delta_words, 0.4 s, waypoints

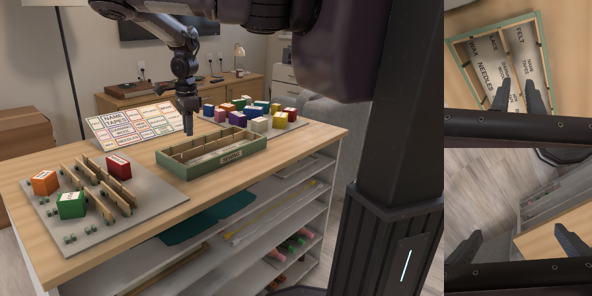R 553 299 1108, 0 100 0, -95 0 -31, 110. L -111 356 927, 0 100 0, -38 0 92, 22. Base. Camera 467, 0 41 91, 100 0 0

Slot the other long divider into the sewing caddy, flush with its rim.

R left 1 tipaway 0 L left 97 down 1 near 70 cw 30 B500500500
